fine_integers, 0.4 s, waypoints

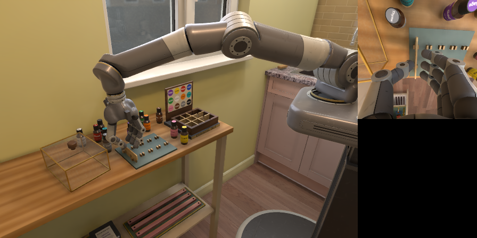R 644 429 72, -3 -9 -100, -26 -96 10, 14, tips 0 -19 175, 30 17 178, 0 18 178, -30 18 178. Base. Camera 64 930 543, 51 -73 -45, -83 -56 -1
64430,42851,7213,30178,-4003,-234,1408,0,-1937,17540,3034,1730,17816,0,1801,17814,-3034,1774,17821,0,0,0

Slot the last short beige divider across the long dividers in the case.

64530,42926,4508,30185,-3999,-228,1384,0,-1919,17531,3034,1743,17813,0,1825,17773,-3034,1764,17813,2,0,0
